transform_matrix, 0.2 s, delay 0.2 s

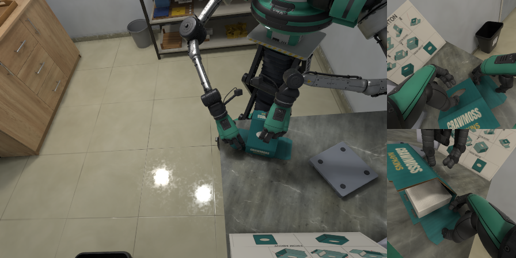R 437 81 18, -25 21 -95, 57 82 3, 50, tips 16 17 124, 24 81 125, 7 83 124, -10 41 64, -21 39 58. L 411 174 125, -5 -16 -99, -93 -36 10, 27, tips 15 -26 124, 23 -68 125, 6 -68 125, -10 -40 66, -22 -39 60. Base. Camera 854 318 834, -35 -43 -83, -65 75 -12
right matrix: -0.787 0.566 -0.246 0.437 0.528 0.824 0.205 0.081 0.319 0.031 -0.947 0.018; gripper: 0.050; thumb: 0.016 0.017 0.124; index: 0.024 0.081 0.125; middle: 0.007 0.083 0.124; ring: -0.010 0.041 0.064; little: -0.021 0.039 0.058
left matrix: 0.370 -0.928 -0.047 0.411 -0.919 -0.359 -0.163 0.174 0.134 0.104 -0.985 0.125; gripper: 0.027; thumb: 0.015 -0.026 0.124; index: 0.023 -0.068 0.125; middle: 0.006 -0.068 0.125; ring: -0.010 -0.040 0.066; little: -0.022 -0.039 0.060
base: 0.000 0.000 0.000

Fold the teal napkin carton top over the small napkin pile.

right matrix: -0.784 0.566 -0.256 0.434 0.532 0.824 0.195 0.078 0.321 0.017 -0.947 0.007; gripper: 0.055; thumb: 0.015 0.012 0.125; index: 0.023 0.081 0.125; middle: 0.006 0.081 0.125; little: -0.021 0.039 0.059
left matrix: 0.375 -0.927 -0.018 0.386 -0.917 -0.368 -0.151 0.165 0.134 0.073 -0.988 0.096; gripper: 0.013; thumb: 0.015 -0.033 0.124; index: 0.023 -0.061 0.125; middle: 0.006 -0.061 0.125; little: -0.021 -0.039 0.060
